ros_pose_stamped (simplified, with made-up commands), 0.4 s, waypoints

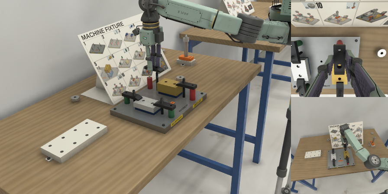R 575 508 130, 0 0 -100, 0 -100 0, 26. Base. Camera -125 1436 581, 56 -69 -45, -80 -60 -6
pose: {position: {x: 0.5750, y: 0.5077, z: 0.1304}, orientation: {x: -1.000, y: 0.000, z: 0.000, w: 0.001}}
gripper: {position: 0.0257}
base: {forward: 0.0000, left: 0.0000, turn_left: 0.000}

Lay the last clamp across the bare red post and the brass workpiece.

pose: {position: {x: 0.5736, y: 0.5067, z: 0.1228}, orientation: {x: -1.000, y: 0.000, z: 0.001, w: 0.001}}
gripper: {position: 0.0188}
base: {forward: 0.0000, left: 0.0002, turn_left: 0.000}
